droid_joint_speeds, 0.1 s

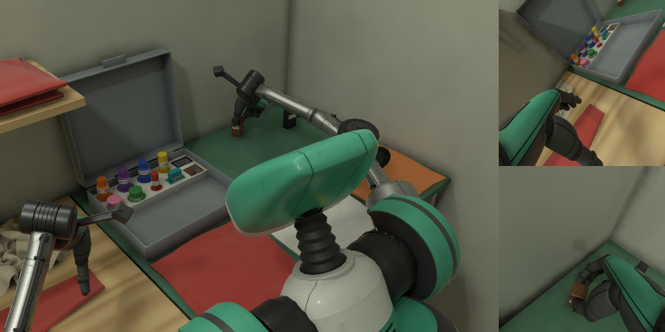R joints 127 34 -92 47 -120 71 -92, 844 -368 53, 34 17 -93, 43 -90 0, 23, tips 14 27 124, 24 65 126, 6 66 125, -10 40 59, -21 40 53. L joints 109 85 -45 125 100 -85 19, 491 273 131, -1 0 -100, -92 40 1, 96, tips 15 12 123, 21 -106 124, 4 -106 125, -13 -107 122, -28 -104 102. Torso joints 28. Base. Camera -194 457 789, 63 -53 -56, -64 -77 0

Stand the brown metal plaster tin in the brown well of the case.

[0.08, -0.04, 0.02, -0.07, 0.03, 0.06, -0.08, 0.92, 0.000, 0.000, 0.000, 0.000, 0.000, 0.000, 0.000, 0.000, 0.000, 0.000, 0.000, 0.000, -0.005, 0.010, -0.013, 0.00, 0.01, 0.00, 0.00, 0.00, 0.00, 0.00, 0.00, 0.000, 0.000, 0.000, 0.000, 0.000, 0.000, 0.000, 0.000, 0.000, 0.000, 0.000, 0.000, 0.000, 0.000, 0.000, 0.000, 0.000, 0.000, 0.00]
